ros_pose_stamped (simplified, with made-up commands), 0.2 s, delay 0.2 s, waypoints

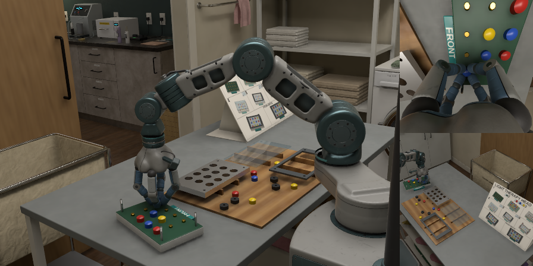R 587 122 46, 0 0 -100, 85 52 0, 14, tips 0 -15 156, 16 0 156, 0 18 157, -16 0 156. Base. Camera -276 959 634, 61 -73 -32, -78 -63 -5
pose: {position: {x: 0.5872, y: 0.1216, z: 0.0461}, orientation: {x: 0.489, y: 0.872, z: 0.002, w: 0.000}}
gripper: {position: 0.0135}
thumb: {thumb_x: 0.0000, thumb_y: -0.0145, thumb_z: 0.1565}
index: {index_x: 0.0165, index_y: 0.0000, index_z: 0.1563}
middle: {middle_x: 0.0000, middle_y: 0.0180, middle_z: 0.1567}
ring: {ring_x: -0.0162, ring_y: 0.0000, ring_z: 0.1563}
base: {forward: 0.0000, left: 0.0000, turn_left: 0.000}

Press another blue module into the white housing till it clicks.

pose: {position: {x: 0.5876, y: 0.1223, z: 0.0352}, orientation: {x: 0.488, y: 0.873, z: 0.001, w: -0.001}}
gripper: {position: 0.0000}
thumb: {thumb_x: 0.0000, thumb_y: -0.0037, thumb_z: 0.1509}
index: {index_x: 0.0015, index_y: 0.0000, index_z: 0.1479}
middle: {middle_x: 0.0000, middle_y: 0.0015, middle_z: 0.1481}
ring: {ring_x: -0.0014, ring_y: 0.0000, ring_z: 0.1480}
base: {forward: -0.0001, left: 0.0000, turn_left: 0.000}
